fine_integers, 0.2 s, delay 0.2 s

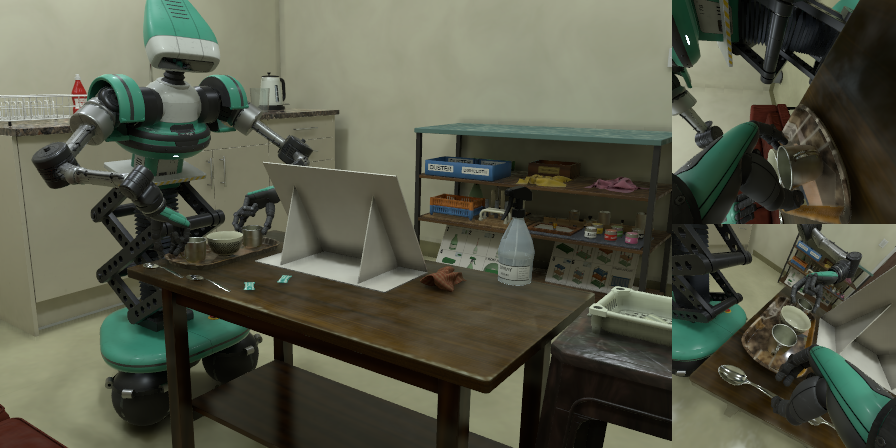R 499 -336 681, -15 -1 -99, -2 100 0, 22, tips 15 28 124, 24 65 125, 6 65 126, -10 40 66, -22 39 60. L 477 -32 678, 19 -64 -75, 96 28 0, 70, tips 15 -4 125, 24 -89 126, 6 -89 126, -10 -40 66, -22 -39 59. Base. Camera 1784 -1238 1092, -62 75 -22, 77 63 0
49929,-33615,68099,261,-29935,75,2206,1494,2830,12423,2377,6525,12546,642,6547,12552,-1047,4017,6617,-2176,3899,5991,47663,-3190,67815,15004,19968,-5723,7009,1477,-420,12462,2396,-8938,12554,626,-8919,12565,-995,-4036,6593,-2164,-3930,5924,0,0,0

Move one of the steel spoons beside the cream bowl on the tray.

49924,-33609,68108,261,-29936,76,2215,1508,2844,12422,2381,6570,12549,638,6558,12485,-1056,4021,6612,-2152,3897,6008,48834,1378,71868,13278,20926,-5036,7041,1479,-447,12464,2392,-8959,12553,621,-8939,12567,-1003,-4012,6535,-2145,-3939,5919,0,-3,0
